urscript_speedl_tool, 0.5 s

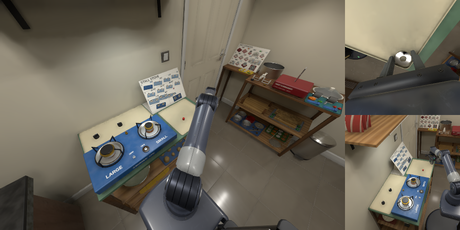R 280 707 724, 0 100 0, 12 0 99, 47. Base. Camera 729, 0 71 71, 100 0 0

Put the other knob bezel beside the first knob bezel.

speedl(in_tool([0.001, -0.003, 0.004, 0.00, 0.00, 0.00]), a=5)
rq_move(147)
set_base([0.000, 0.000, 0.000])
